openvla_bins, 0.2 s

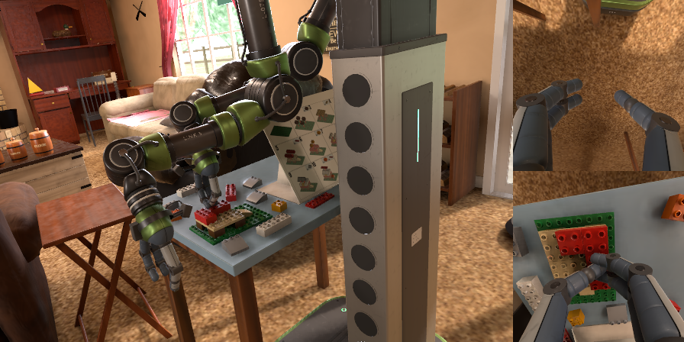R -122 86 1011, 10 94 33, -60 -20 77, 0, tips 0 2 140, 12 -1 142, -12 -1 142. L -176 207 732, 12 94 33, 65 18 -74, 42, tips 0 30 145, 12 -29 146, -12 -29 147. Base. Camera 462, -13 -94 -33

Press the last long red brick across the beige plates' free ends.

118 112 120 128 128 128 0 128 128 128 128 128 128 128 128 128 128 128 128 128 128 128 86 128 128 128 128 128 128 128 128 128 128 128 128
